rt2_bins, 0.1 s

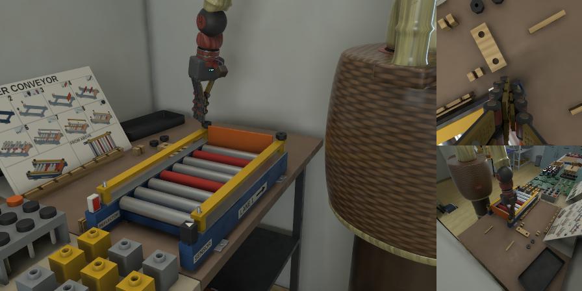R 628 113 138, 19 5 -98, -4 -100 -6, 0. Base. Camera -318 766 487, 74 -56 -36, -61 -79 -2

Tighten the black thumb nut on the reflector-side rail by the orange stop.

0 129 123 128 128 128 128 255 128 128 128
